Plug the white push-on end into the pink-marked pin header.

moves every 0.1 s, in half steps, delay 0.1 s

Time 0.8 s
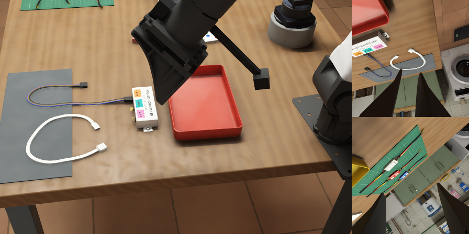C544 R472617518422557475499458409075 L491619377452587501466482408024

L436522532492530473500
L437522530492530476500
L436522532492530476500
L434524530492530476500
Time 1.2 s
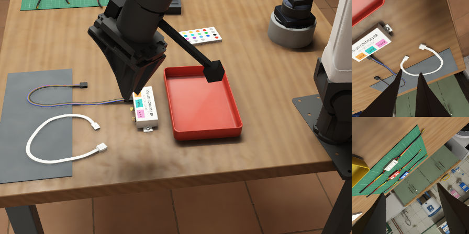C544 R472617518422557475499458409075 L479622382468594504446485417024

L434534530492530473500
L443544527492528473500
L456550523492528473500
L466552518493530474500
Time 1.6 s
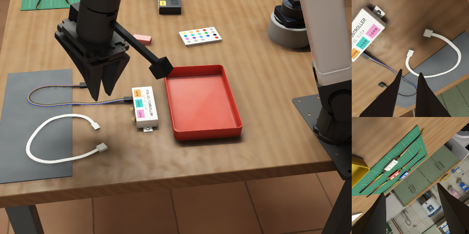C544 R472617518422557475499458409075 L468628388485599504430492429024

L478548512494526477500
L486542507495520482500
L492530504496514488500
hold
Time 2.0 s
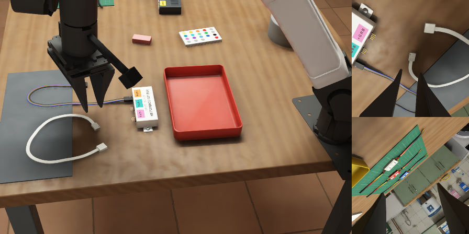C544 R472617518422557475499458409075 L464637390500600502419501441024

hold
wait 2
L503514495501500496496
L507524490502498494500
L507536493503494492500
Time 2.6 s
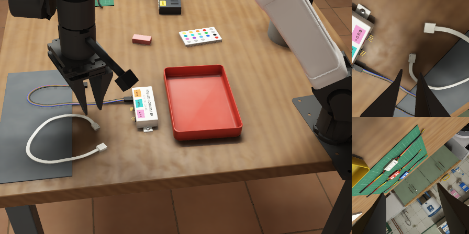C544 R472617518422557475499458409075 L464637389501600502419501441020

L507540490502490489500
L507538490502490489500
L504530493
L502518497499496497500
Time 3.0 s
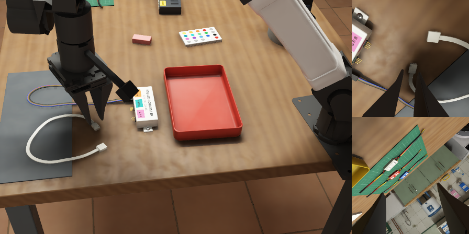C544 R472617518422557475499458409075 L465643388505600503422506438020

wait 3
L503510499
hold
hold
L506514494502500497500
L510518492503502495500
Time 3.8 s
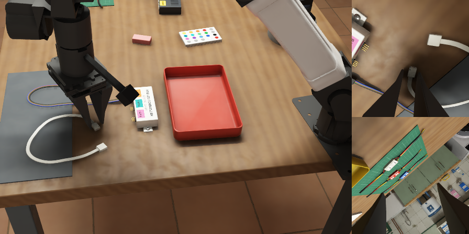C544 R472617518422557475499458409075 L465644388506600503422506437020

hold
L508514496501500496500
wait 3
L508514496501500496480
hold
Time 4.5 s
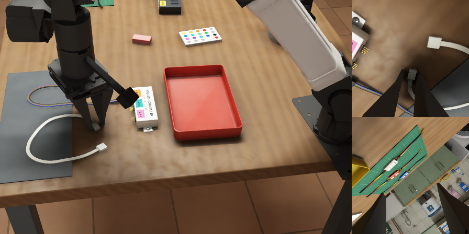C544 R472617518422557475499458409075 L465644388506600504422507438020

hold
L509512497
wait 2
L508510496501492496500
L506504494498482496500
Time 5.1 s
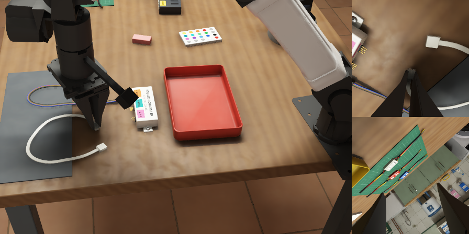C544 R472617518422557475499458409075 L465644387506600503422506438009

L505498496496472495500
L503492499495464497500
L503484499496460499500
L506474499498458503500
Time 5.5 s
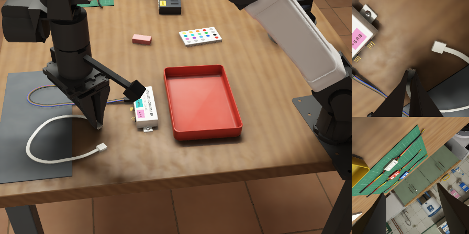C544 R472617518422557475499458409075 L466643387507600502435506424009

L510474499498460503500
L513476502496458502500
L518480502494458501500
L518484502496458499500
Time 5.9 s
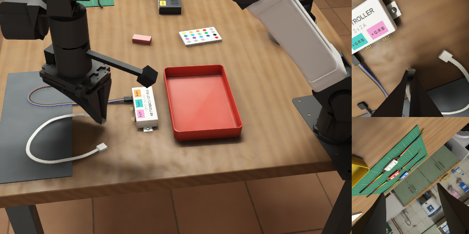C544 R472617518422557475499458409075 L468641388506600502458504409009

L518488502496458499500
L516492501497458501500
L517494499497458501500
L514496497496460499500
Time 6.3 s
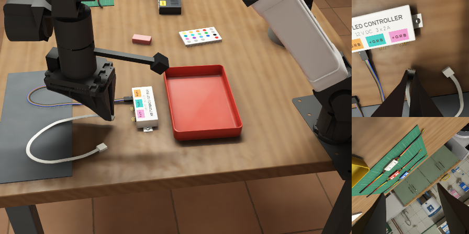C544 R472617518422557475499458409075 L471640389507600502484503401009

L513500499494460501500
L512502501496458502500
L510500499496462502500
L505496496496470502500
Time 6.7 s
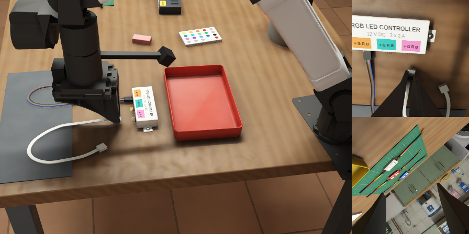C544 R472617518422557475499458409075 L474642390507600501511500401009

L502494497499482502500
hold
L499494497499496502500
hold
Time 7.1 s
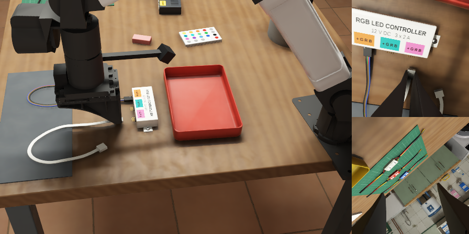C544 R472617518422557475499458409075 L474642390508600501521500402009

hold
hold
L504494505501500503500
L507494512502500501500
L509496511502500501500
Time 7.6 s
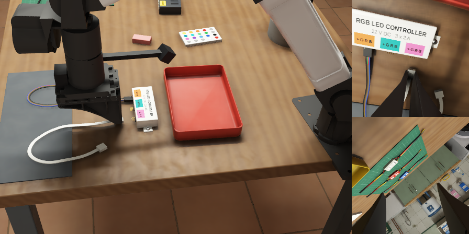C544 R472617518422557475499458409075 L475642390507600501521500402009

L509498511502500501500
L508498510
hold
L500492507
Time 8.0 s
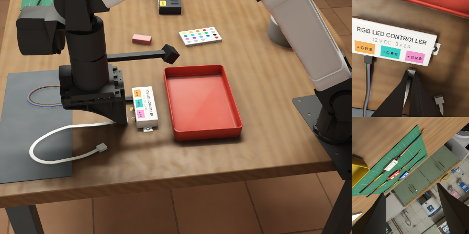C544 R472617518422557475499458409075 L476643391508600502521500402009

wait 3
L500492507
L504492508
L506494509
L507494507502500501500
L512492508501500498500
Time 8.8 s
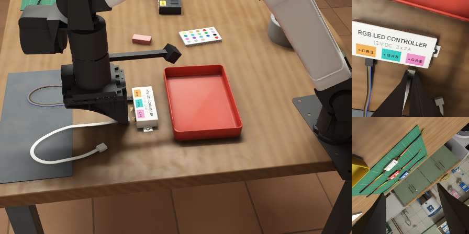C544 R472617518422557475499458409075 L477643392508600502521500402009

L516490508503500495500
L516490508
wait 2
L538488511503500485500
L564484512505500474500
L590478517506500463500
